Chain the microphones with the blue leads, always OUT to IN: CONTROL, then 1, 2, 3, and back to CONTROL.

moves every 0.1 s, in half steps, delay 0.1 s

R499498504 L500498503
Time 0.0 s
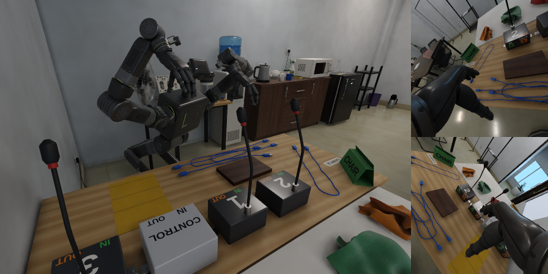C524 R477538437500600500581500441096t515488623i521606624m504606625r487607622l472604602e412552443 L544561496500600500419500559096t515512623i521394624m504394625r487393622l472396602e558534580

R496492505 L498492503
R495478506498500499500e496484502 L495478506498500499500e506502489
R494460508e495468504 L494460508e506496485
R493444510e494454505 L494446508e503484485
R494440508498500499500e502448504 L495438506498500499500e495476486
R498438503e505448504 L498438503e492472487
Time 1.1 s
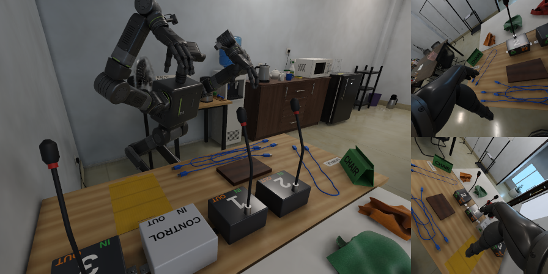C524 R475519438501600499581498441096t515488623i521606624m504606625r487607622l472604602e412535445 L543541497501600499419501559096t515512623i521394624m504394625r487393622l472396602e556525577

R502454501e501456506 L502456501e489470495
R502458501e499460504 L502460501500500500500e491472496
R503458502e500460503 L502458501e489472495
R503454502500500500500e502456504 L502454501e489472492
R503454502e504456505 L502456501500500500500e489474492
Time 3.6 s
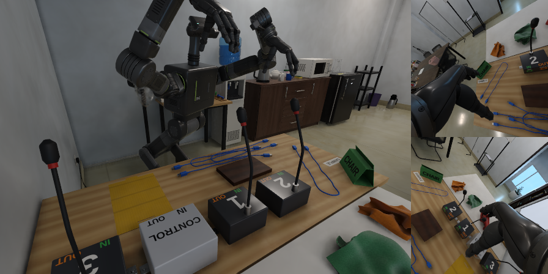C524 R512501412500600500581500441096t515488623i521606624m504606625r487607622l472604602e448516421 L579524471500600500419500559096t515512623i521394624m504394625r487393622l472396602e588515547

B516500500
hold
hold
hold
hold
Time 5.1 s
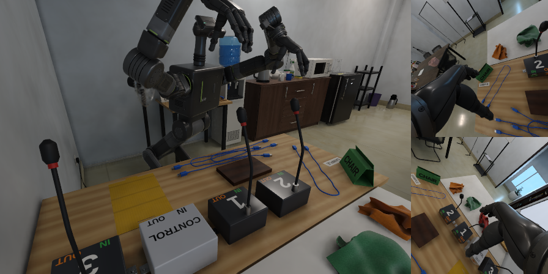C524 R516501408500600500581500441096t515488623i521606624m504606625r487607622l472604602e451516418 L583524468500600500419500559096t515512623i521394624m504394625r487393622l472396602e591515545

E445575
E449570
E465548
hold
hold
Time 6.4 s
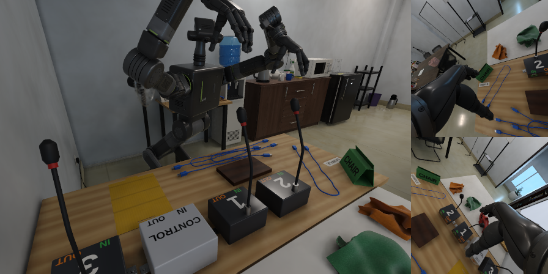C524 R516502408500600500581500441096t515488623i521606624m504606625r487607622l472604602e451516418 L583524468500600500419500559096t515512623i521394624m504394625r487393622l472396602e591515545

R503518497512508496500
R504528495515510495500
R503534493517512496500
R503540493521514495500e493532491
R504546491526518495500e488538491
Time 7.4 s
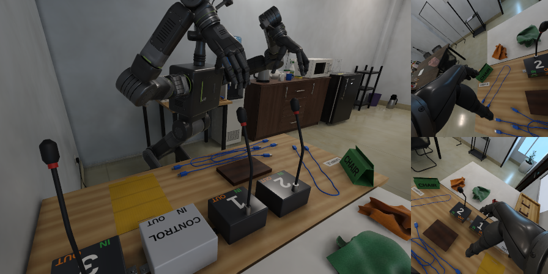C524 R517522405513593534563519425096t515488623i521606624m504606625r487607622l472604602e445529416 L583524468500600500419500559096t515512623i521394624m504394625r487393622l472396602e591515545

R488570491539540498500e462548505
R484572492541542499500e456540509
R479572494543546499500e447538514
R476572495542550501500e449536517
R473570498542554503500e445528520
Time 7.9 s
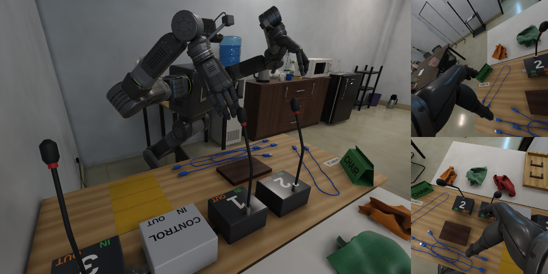C524 R514540403533575557532548419096t515488623i521606624m504606625r487607622l472604602e432541418 L583524468500600500419500559096t515512623i521394624m504394625r487393622l472396602e591515545

R470568499542554508500e444516523
R466566500541558509500e442508529
R463564501541560511500e441498531
R462562505539562515500
R460558508538562517500
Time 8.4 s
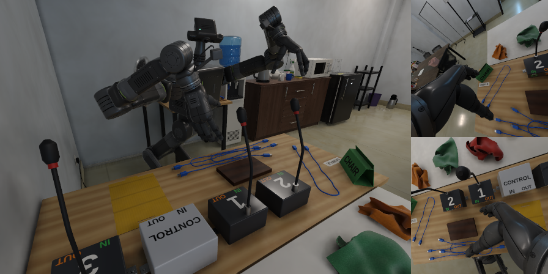C524 R507556402556558559491575434096t515488623i521606624m504606625r487607622l472604602e419543424 L583524468500600500419500559096t515512623i521394624m504394625r487393622l472396602e591515545

R462556511537562521500
R461554513536562524500
R463552513533564526500
R462550515530564529500e471428532
R464546521529562530500e477408532
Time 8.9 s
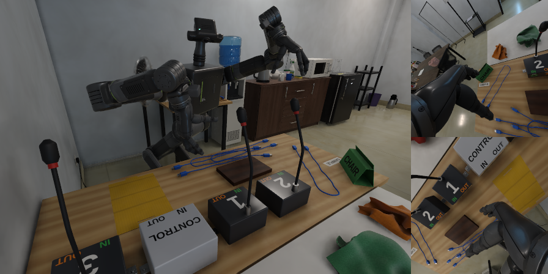C524 R500568404572555543454583469096t515488623i521606624m504606625r487607622l472604602e411540429 L583524468500600500419500559096t515512623i521394624m504394625r487393622l472396602e591515545

R465548525529564537500e492394527
R466552532529570541500e505398521
R470552533527568542500e516410515
R474544533521560540500e525426507
R477538532517554539500e531436503
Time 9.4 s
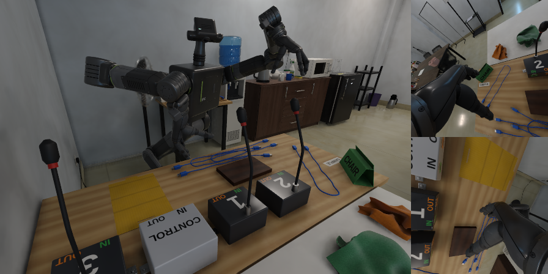C524 R491581409569570517427566519096t515488623i521606624m504606625r487607622l472604602e411518435 L583524468500600500419500559096t515512623i521394624m504394625r487393622l472396602e591515545

R478538534515550538500e539438500
R482536536513548537500e546444496
R482536540511546538500e552448494
R484534541509542538500e557454492
R484532541507540537500e557460490
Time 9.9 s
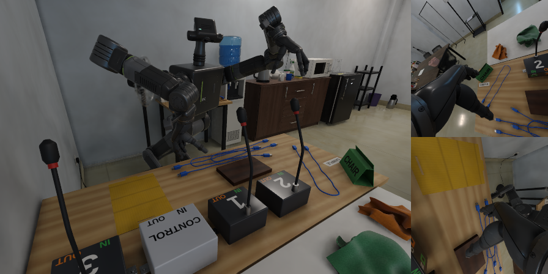C524 R487590416550587503425541552096t515488623i521606624m504606625r487607622l472604602e420507434 L583524468500600500419500559096t515512623i521394624m504394625r487393622l472396602e591515545

R486530542506536534500e560466489
R485530544504534534500e560474489
R486528542504530534500e561480487
R486526542503528531500e558486488
R489522541502524529500
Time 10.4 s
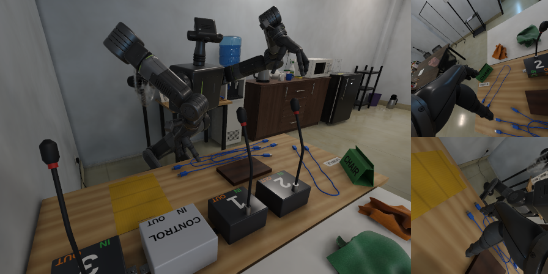C524 R482598425522597497435518574096t515488623i521606624m504606625r487607622l472604602e434499432 L583524468500600500419500559096t515512623i521394624m504394625r487393622l472396602e591515545

R489520539501522526500
R488518536501518524500
R490516531500516522500
R491514529502514518500
R493510525501512515500
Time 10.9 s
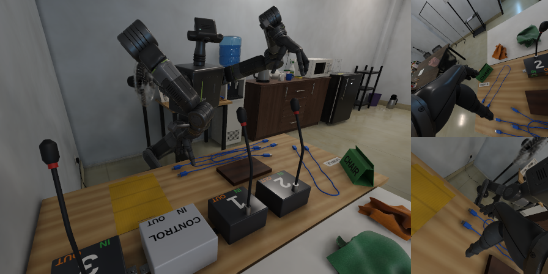C524 R479604433501600495446505584096t515488623i521606624m504606625r487607622l472604602e446497429 L583524468500600500419500559096t515512623i521394624m504394625r487393622l472396602e591515545

R492506521500508511500
R494504515499506508500
R498502510500504506500
R500500506
hold
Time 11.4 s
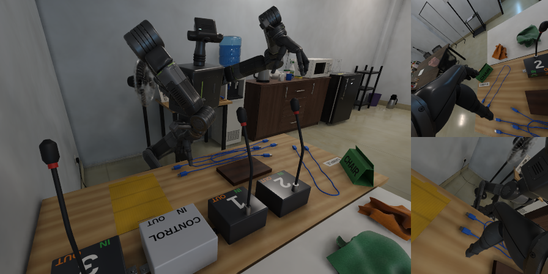C524 R477605437492600496451500587096t515488623i521606624m504606625r487607622l472604602e451497428 L583524468500600500419500559096t515512623i521394624m504394625r487393622l472396602e591515545

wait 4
R499496504
hold
hold
hold
R501516503t500504501i500496501m500496500r500496500l500497502e497520486
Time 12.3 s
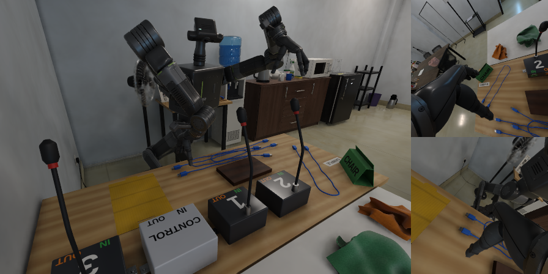C524 R477605437492600496451500587096t515488623i521606624m504606625r487607622l472604602e452497428 L583524468500600500419500559096t515512623i521394624m504394625r487393622l472396602e591515545

R501536503t500510501i500490501m500490500r500490500l500493504e495540474
R499550502t500511501i500488501m500488500r500488500l500491504
R499550502t500512500i500488500m500488500r500488500l501491504
R499540502t500512500i500489500m500488500r500488500l501492503
R499528504t500512500i500489500m500488500r500488500l500491502
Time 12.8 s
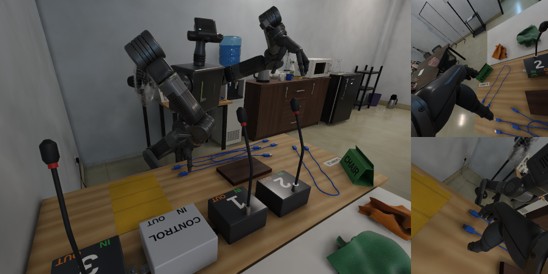C524 R477615437492600496451500587073t515503624i521590626m504591625r488591622l472594608e453504424 L583524467500600500419500559096t515512623i521394624m504394625r487393622l472396602e591515545

R499514504t500513500i500489500m500488500r500488500l500488501
Rt500511500i500489500m500488500r500488500l500487500
Rt500510500i500488500m500488500r500488500l500488500
Rt500509500i500494500m500495500r500495500l500495500
Rt500502500i500496500m500495500r500496500l500496500
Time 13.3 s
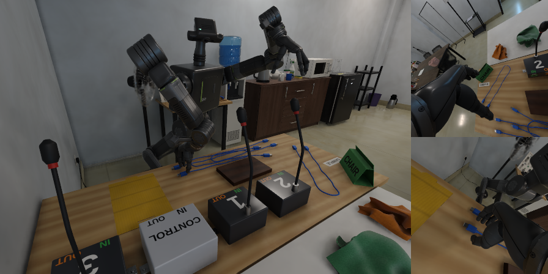C524 R477618437492600496451500587036t515520625i521571626m504572625r488572622l472574609e454507422 L583524468500600500419500559096t515512623i521394624m504394625r487393622l472396602e591515545

Rt500503500
Rt500505499i500495499m500497499
R501502503t500501500i500499500m500499500
R501508503t500501500
R502510505t500499500m500501500
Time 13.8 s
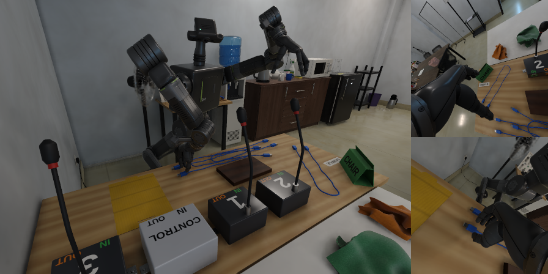C524 R477618437492600496451500587028t515525624i521568625m504568625r488569622l472572609e454507422 L583524468500600500419500559096t515512623i521394624m504394625r487393622l472396602e591515545

R502512505
R502516505
R499520504
R499520504
R499514502
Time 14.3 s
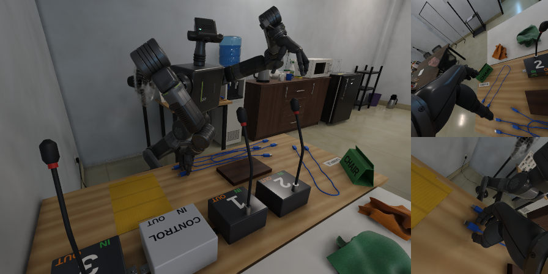C524 R478622438492600496451500587029t515525624i521568626m504569625r488569622l472572609e457510420 L583524468500600500419500559096t515512623i521394624m504394625r487393622l472396602e591515545

R501508503
hold
Rm500500501
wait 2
R500500500t500504501i500494500m500497501r500495500l500495500
Rm500496501
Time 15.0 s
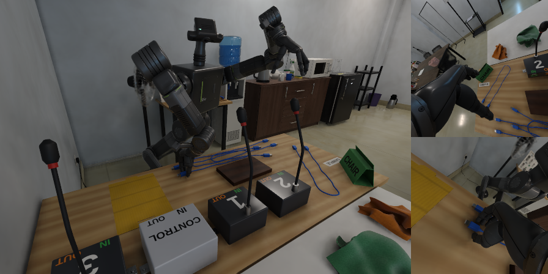C524 R478624438492600496450500587028t515525624i521568626m504568625r488569622l472572609e458511420 L583524468500600500419500559096t515512623i521394624m504394625r487393622l472396602e591515545

Rt500505500i500494499m500496500r500495500l500495500
Rt500506500i500494500m500495500r500495500l500495500
Rt500506499i500495500m500495500r500495500l500495500
Rt500506499i500495500r500494500l500495500
Rt500501499i500500499m500496500r500494500l500495500
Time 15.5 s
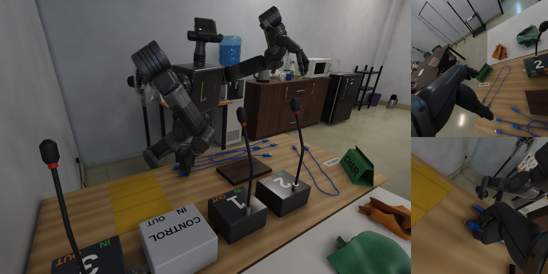C524 R478624438492600496451500587014t515532625i521560626m504561625r488559622l472562609e458511420 L583524468500600500419500559096t515512623i521394624m504394625r487393622l472396602e591515545

Rm500496500r500494500l500495500
Rm500496501r500494500l500495500
Rm500496501r500494500l501495500
Ri500501500m500496500r500494499l501495500
Rt500507498i500497499m500499499r500502499l500501500
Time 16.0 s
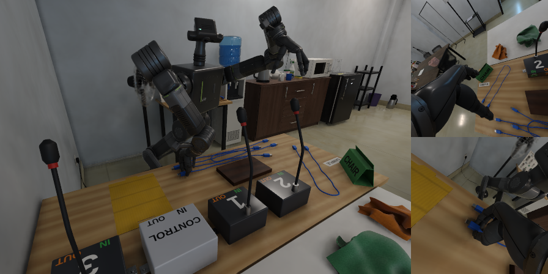C524 R478624438492600496451500587013t515531624i521561625m504557625r487551622l472555609e458511420 L583524468500600500419500559096t515512623i521394624m504394625r487393622l472396602e591515545

Rt501515496i500493498m500498498l500502500
Rt501521493i499490497m500496498
hold
Ri499490497r500499500
hold
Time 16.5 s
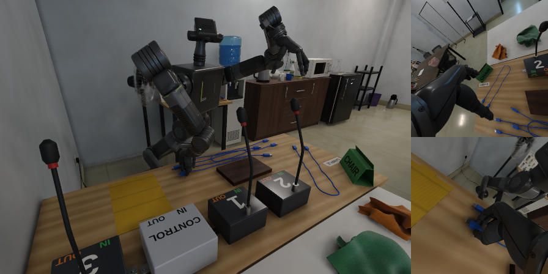C524 R478624438492600496451500587009t515535624i521561625m504557625r487554622l472556609e458511420 L583524468500600500419500559096t515512623i521394624m504394625r487393622l472396602e591515545

Ri500489496
hold
hold
R499498502
hold
hold
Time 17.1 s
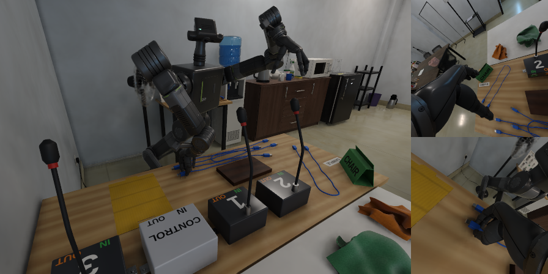C524 R478624438492600496451500587009t515534624i521560625m504557625r487554622l472556609e458511420 L583524468500600500419500559096t515512623i521394624m504394625r487393622l472396602e591515545

R503486499500498500500
R508472497500492500500
R516464493500480500500
R521464489502468501500
R527470485502462501500e523494502
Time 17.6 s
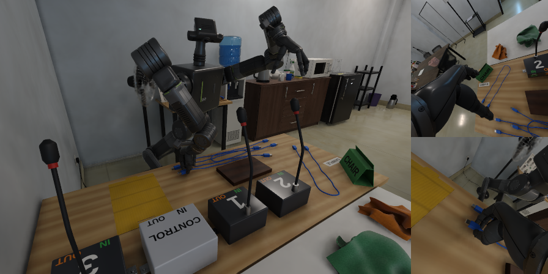C524 R479620437493600495446500584009t515534624i521560625m504557625r487554622l472556609e458509421 L583524468500600500419500559096t515512623i521394624m504394625r487393622l472396602e591515545

R531476480502458501500e520506497
R534482479502458501500e518518492
R535486477501458503500e523518492
R535488477501460503500e527510496
R535490477499458502500e531512497
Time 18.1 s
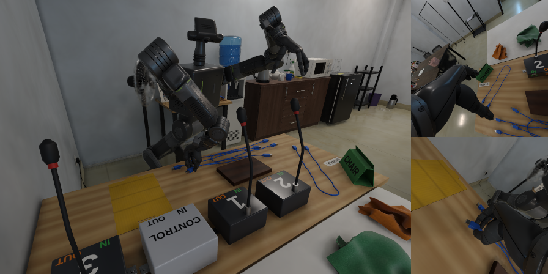C524 R487615431493600495419497559009t515534624i521560625m504557625r487554622l472556609e465510420 L583524468500600500419500559096t515512623i521394624m504394625r487393622l472396602e591515545

R535490475500458500500e531516497
R535492477500458500500e529512498
R533494474502458501500e527512497
R533496474501458503500e526520495
R533496474499460502500
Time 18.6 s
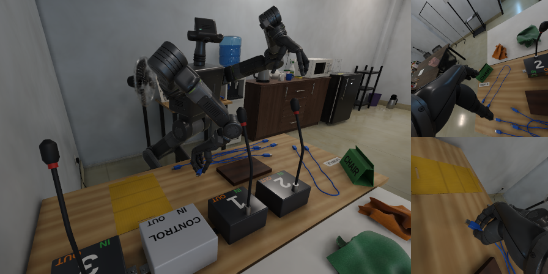C524 R496614424494600494404496528009t515534624i521560625m504557625r487554622l472556609e471513420 L583524468500600500419500559096t515512623i521394624m504394625r487393622l472396602e591515545

R533498474499460502500
R532498474499458502500e525510501
R532498472499458502500e514516497
R530500471499458502500e514518497
R530500471499458502500
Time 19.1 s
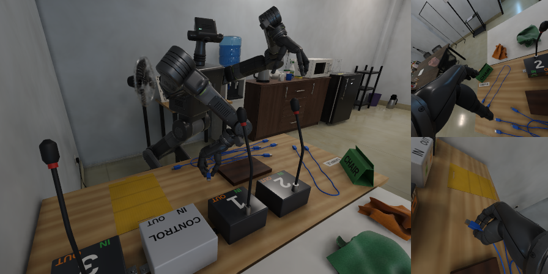C524 R503614418495600492400494497009t515534624i521560625m504557625r487554622l472556609e476516419 L583524468500600500419500559096t515512623i521394624m504394625r487393622l472396602e591515545

R532500472499458502500
R532500472499458502500e511506500
R529500470499460502500e502516494
R527502470499462502500e498518493
R529504464498470499500
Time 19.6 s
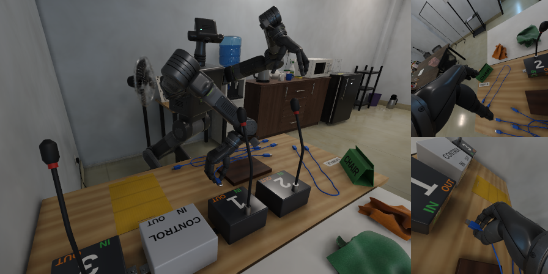C524 R511614410496599491407493463009t515535624i521560625m504557625r487554622l472556609e479518419 L583524468500600500419500559096t515512623i521394624m504394625r487393622l472396602e591515545

R530506462498480499500
R528502466
R522502472
R513500483
hold
